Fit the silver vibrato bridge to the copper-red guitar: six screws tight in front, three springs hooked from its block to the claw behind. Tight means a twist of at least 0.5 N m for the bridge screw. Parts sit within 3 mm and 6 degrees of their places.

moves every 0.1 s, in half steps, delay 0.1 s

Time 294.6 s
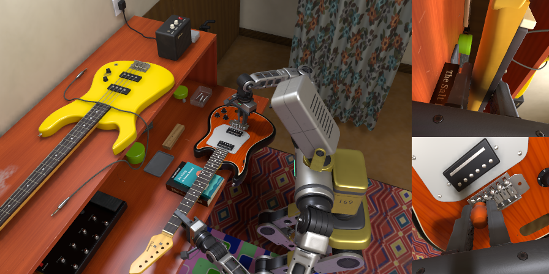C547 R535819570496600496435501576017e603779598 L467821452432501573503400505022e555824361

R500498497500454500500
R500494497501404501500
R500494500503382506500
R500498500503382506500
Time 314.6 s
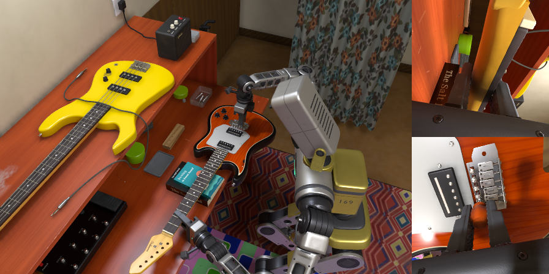C547 R535820569497600495553506585017e603780598 L467821452432501573503400505022e555824361

R501504501498624493500
R500506503498624493500
R500506503498624493500
R500504503497624492500
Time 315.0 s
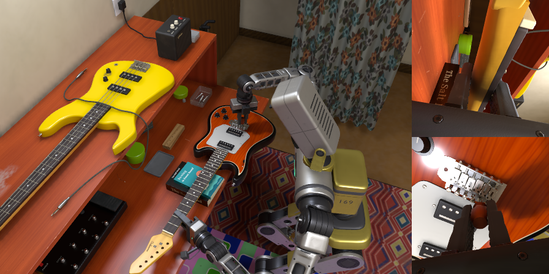C547 R535820569497600495599504512017e603779598 L467821452432501573503400505022e555824361

R501504501497624492500
R501504501498624493500
R501504501497624492500
R501504501497624492500
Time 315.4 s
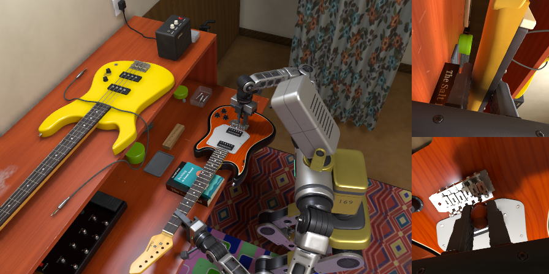C547 R535820569496600495579500438017e604777598 L467821452432502573503400505022e555824361

R501504501497624492500
R501504501497624492500
R501504501497624492500
R501504501495624490500
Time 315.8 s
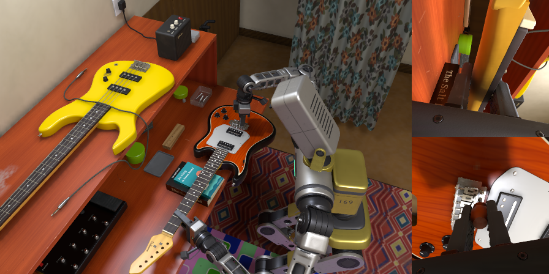C547 R535820569496600496490495401017e603778598 L467821452432501573503400505022e555824361

R501504501495624490500
R501504501495624493500
R503504500495624493500
R503504500495624493500
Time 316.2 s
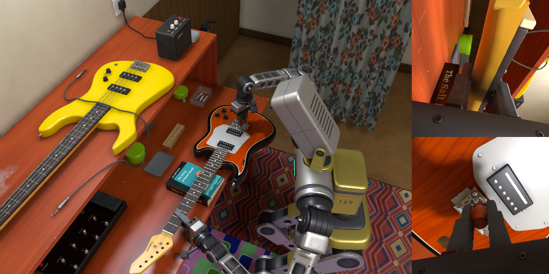C547 R535820569496600496416494446017e603779598 L467821452432501573503400505022e555824361

R501504501494624492500
R500504500494622492500
R500504500495622493500
R500504500495616493500
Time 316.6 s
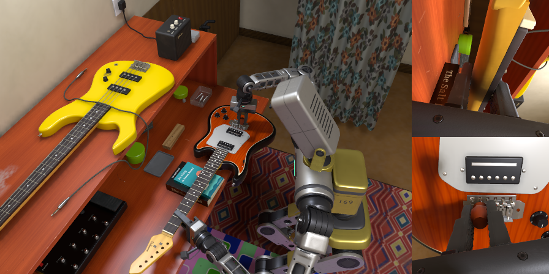C547 R535820569496600496402498522017e603779598 L467821452432501573503400505022e555824361

R500504500497574494500
R500504500499530499500
hold
hold
